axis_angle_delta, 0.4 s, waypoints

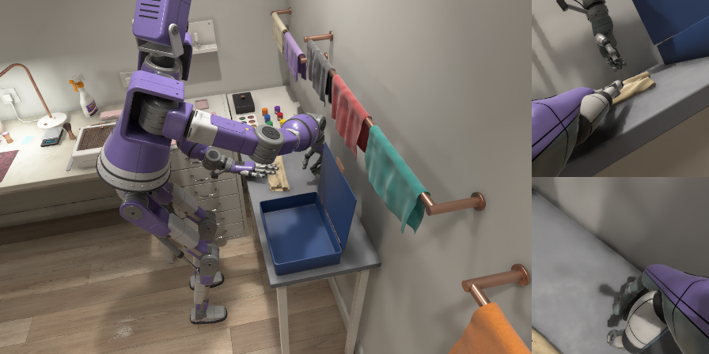R 530 -10 794, -50 0 -86, 86 9 -50, 22, tips 15 28 124, 21 65 126, 4 65 125, -13 65 122. L 326 63 682, 45 -22 -86, -88 7 -48, 28, tips 56 -104 75, 26 -140 101, 4 -153 102, -18 -145 97. Base. Camera 232 -1137 1757, 8 75 -65, 99 -16 -6

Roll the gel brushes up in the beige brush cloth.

right position: 0.0 0.0 0.0; gripper: 2.3; thumb: 0.1 -0.2 0.1; index: 0.0 0.0 0.0; middle: 0.0 0.0 0.0; ring: 0.0 0.0 0.0
left position: 1.4 -0.1 0.0; rotation: 0.72 0.22 -0.66 0.6; thumb: 0.0 0.0 0.0; index: 0.0 -0.2 -0.3; middle: 0.0 0.0 0.0; ring: 0.1 0.0 0.0
base: 0.0 0.0 0.0
